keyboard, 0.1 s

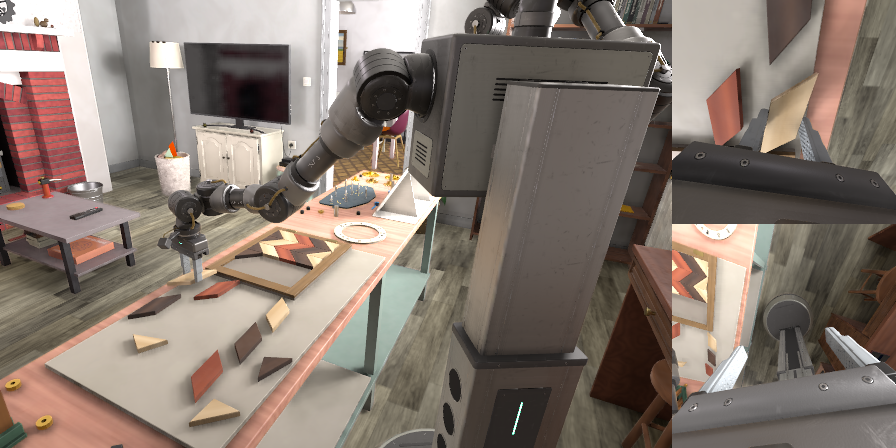R 351 112 1049, 0 100 0, 100 0 9, 110. L -390 574 992, 0 100 0, -81 0 59, 43. Base. Camera 621, 1 38 93, 100 -4 0

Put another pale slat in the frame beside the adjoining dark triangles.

L> d9 r5 w8 e2 x5
